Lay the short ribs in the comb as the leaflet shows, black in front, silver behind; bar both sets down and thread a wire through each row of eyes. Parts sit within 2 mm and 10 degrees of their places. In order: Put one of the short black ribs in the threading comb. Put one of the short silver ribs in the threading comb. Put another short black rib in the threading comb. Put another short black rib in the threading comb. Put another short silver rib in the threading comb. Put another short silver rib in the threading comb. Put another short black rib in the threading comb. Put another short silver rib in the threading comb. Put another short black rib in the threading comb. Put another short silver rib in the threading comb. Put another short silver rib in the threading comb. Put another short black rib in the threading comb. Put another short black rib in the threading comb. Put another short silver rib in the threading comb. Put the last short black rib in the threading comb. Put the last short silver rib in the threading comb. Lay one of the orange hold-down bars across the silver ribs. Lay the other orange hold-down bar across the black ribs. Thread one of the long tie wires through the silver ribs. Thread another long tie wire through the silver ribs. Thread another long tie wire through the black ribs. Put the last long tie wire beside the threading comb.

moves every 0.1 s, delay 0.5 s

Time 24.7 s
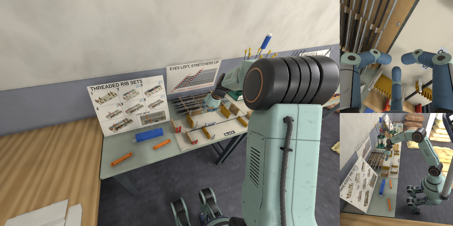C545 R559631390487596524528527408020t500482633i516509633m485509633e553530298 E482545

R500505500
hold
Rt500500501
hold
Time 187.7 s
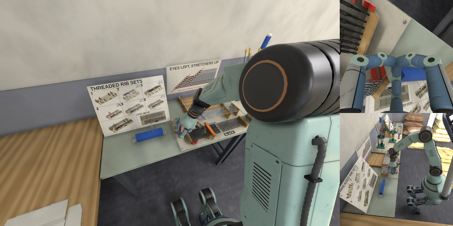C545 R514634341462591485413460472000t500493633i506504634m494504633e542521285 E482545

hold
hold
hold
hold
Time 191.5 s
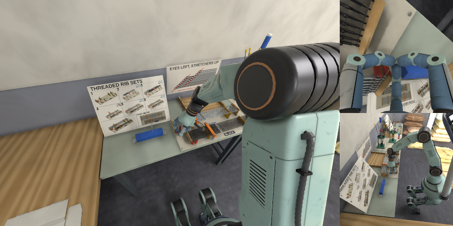C545 R513634345462591485413460473007t500488633i510506632m490506632e542522288 E482545

R498500479502501501500
R491501486503501501500
R491502498
R494502510
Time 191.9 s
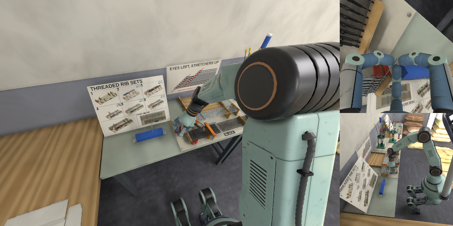C545 R513634344462591485413460472009t500487633i511506633m489506632e542522287 E482545

R495501515
R495500514
R496500511
R498500507
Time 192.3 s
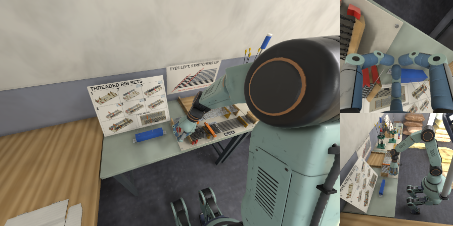C545 R511635337461591488413460472009t500487633i511506633m489506633e542519282 E482545

R499500503
hold
hold
hold
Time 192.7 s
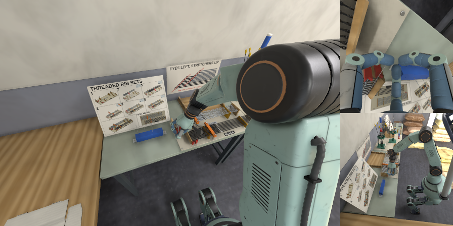C545 R509635342462591487413460472009t500487633i511506633m489506633e541521285 E482545

hold
hold
hold
hold
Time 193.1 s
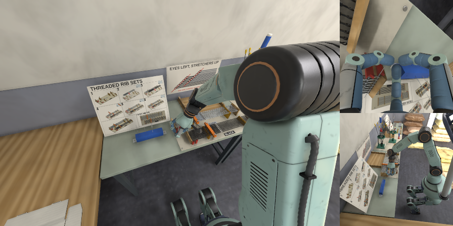C545 R509635344462591487413459472009t500487633i511506633m489506633e541522286 E482545

hold
hold
hold
hold
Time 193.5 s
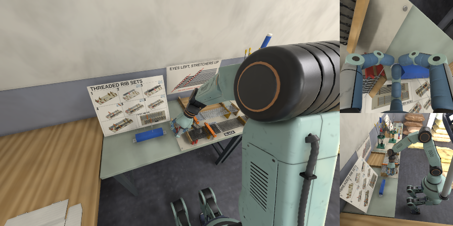C545 R509635344461591487413459472009t500487633i511506633m489506633e541522286 E482545

hold
hold
hold
hold
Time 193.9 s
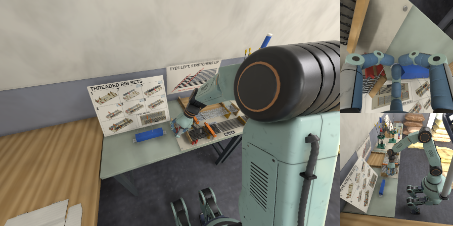C545 R509635344461591487413459472009t500487633i511506633m489506633e541522286 E482545

hold
hold
hold
hold
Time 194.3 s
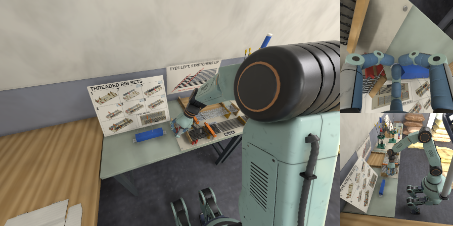C545 R509635344461591487413459472009t500487633i511506633m489506633e541522286 E482545

R504488491t500496500i504502500m496502500
R506475482
R503469482495504502500
R498472490489508505500m499501500
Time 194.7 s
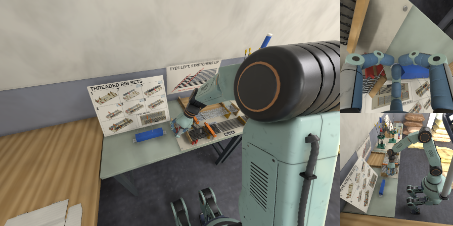C545 R509635344461591487413459472009t500487633i511506633m489506633e541522286 E482545

R494478498483512508500
R492484502479515510500
R491487503477516511500
R490488503477517511500
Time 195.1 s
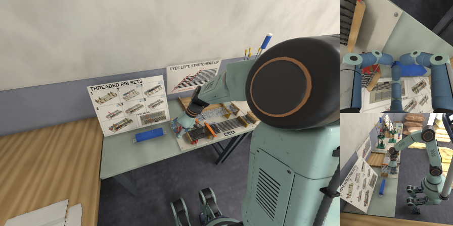C545 R510628339461591487413459473016t500484633i514508633m486508633e542518281 E482545

R490488503477517511500
R490488503478516511500
R490489504478516511500
R489490503478517511500
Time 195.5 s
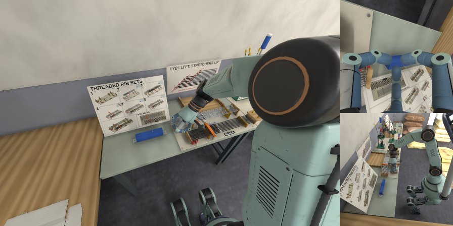C545 R507619337447581474416446502018t500483633i515508633m486508633e543518281 E482545

R489492503478517511500
R488494504478517511500
R484498507478516511500
R481500509478516511500
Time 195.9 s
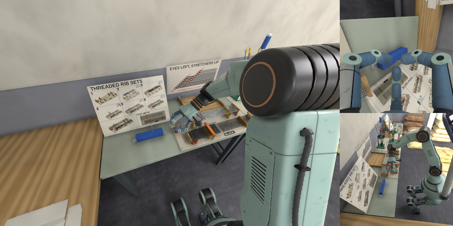C545 R502613338428561466431441541018t500483633i515508633m486508633e545523289 E482545

R478504511478516510500
R477507512478517510500
R477509513479517510500
R477510512479517510500
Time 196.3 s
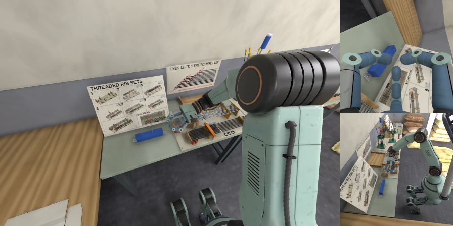C545 R496609340412537470454451574018t500483633i515508633m486508633e546527294 E482545

R477511508481515509500
R478511504484513508500
R486507502491508505500
hold
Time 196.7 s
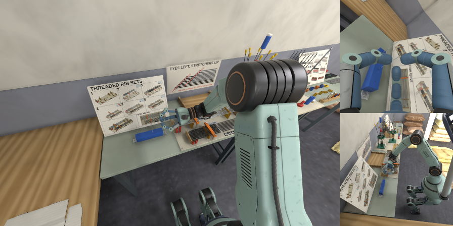C545 R487610346402515485481474595018t500483633i515508633m486508633e545532301 E482545

R500500500
R500500500500500500500
R499501500
R496503500
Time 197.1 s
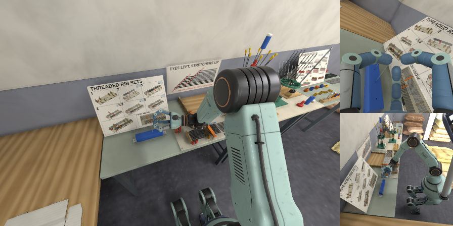C545 R477614349400500503503499600018t500483633i515508633m486508633e541537306 E482545

R493506499
R492508499
R493508500
R496505500
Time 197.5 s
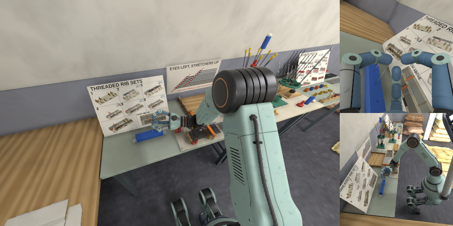C545 R477614350400500504504500600018t500483633i515508633m486508633e541538306 E482545

hold
hold
hold
Rt500506500i495498500m505497500
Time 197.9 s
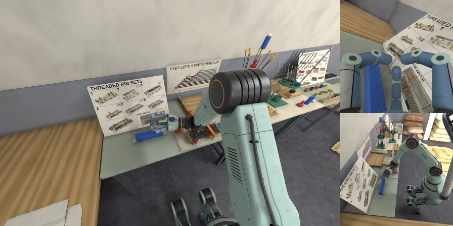C545 R474617349400500503503500600018t500483633i515508633m486508633e539540308 E482545

hold
Ri495497500
Rt500505500i495497500m505497500
Rt500505500i495497500m505497500
Rt500505500i495497500
Rt500501499i497498499m501499499
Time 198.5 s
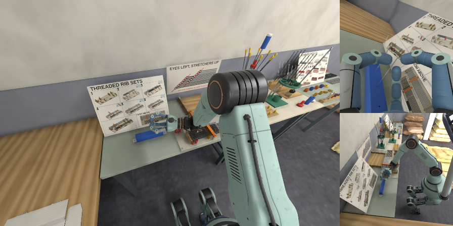C545 R473617349400500504504500600016t500484633i514508633m486508633e539541308 E482545

Rt500503498i496497497m504497497
Rt500503497i496497496m505497496
R501497499t500504498
R502494499i496497497
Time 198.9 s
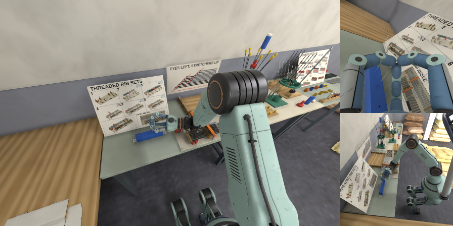C545 R473617349400500504504500600003t500491633i508505633m492505634e539541308 E482545

R502490499
R501486500
R500484500
R501484499
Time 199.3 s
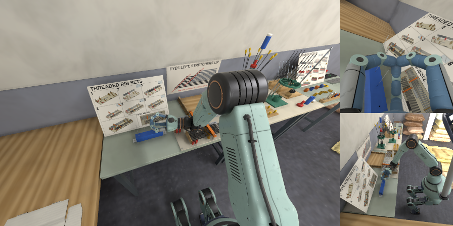C545 R473617349400500504504500600000t500492633i507504633m493504633e539541308 E482545

R506482496504497498500
R512481491510493495500
R518488486516489493500
R523496481520485491500
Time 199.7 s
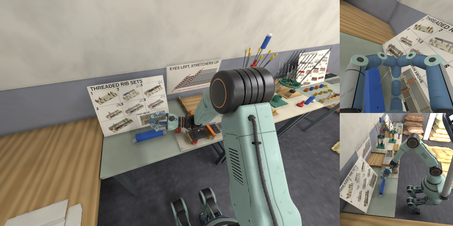C545 R474613349400500504504500600000t500493633i507504633m493504633e539537305 E482545

R525500479522484489500
R526500479523483489500
R526500478523483489500
R525501479523483489500
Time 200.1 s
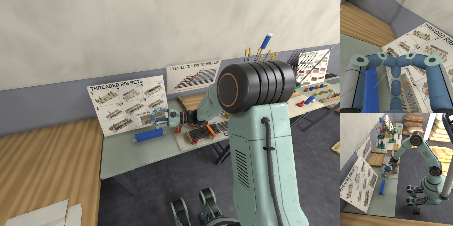C545 R477606347400503499499493600000t500493633i507504633m493504633e541532300 E482545

R525503480523483489500
R526507484523483489500
R526513489523483489500t500503498i497498497m504498497
R527518493523483489500
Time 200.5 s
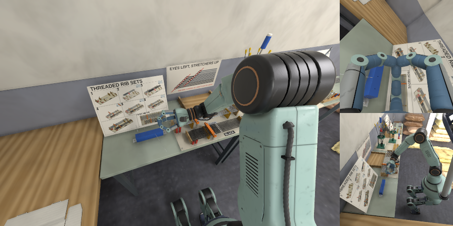C545 R487605338404522481474464590000t500493633i507504633m493504633e545526294 E482545

R527520495523483488500
R527521496523483488500
R526521496523483488500
R526521496522484489500
